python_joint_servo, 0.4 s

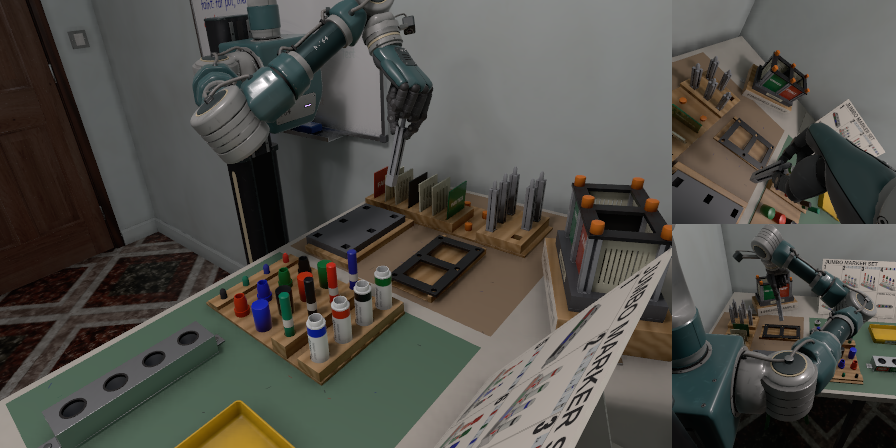R joints 85 34 -58 110 61 -116 56, 517 -98 262, -14 -18 -97, 99 -1 -14, 4, tips 16 34 124, 16 60 125, 7 44 64, -10 43 56, -22 42 52. Torso joints 650. Base. Camera 978 -740 490, -63 62 -46, 73 68 -8
arm.servo_j([1.478, 0.589, -1.008, 1.919, 1.069, -2.032, 0.985])
arm.gripper.move(0.004)
arm.move_thumb(0.016, 0.034, 0.124)
arm.move_index(0.016, 0.060, 0.125)
arm.move_middle(0.007, 0.044, 0.064)
arm.move_ring(-0.010, 0.043, 0.056)
arm.move_little(-0.022, 0.042, 0.052)
torso.move(0.650)
base.move(0.000, 0.000, 0.000)

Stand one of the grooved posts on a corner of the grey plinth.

arm.servo_j([1.483, 0.813, -1.089, 2.152, 1.212, -2.021, 1.055])
arm.gripper.move(0.000)
arm.move_thumb(0.016, 0.041, 0.122)
arm.move_index(0.017, 0.053, 0.123)
arm.move_little(-0.021, 0.042, 0.052)
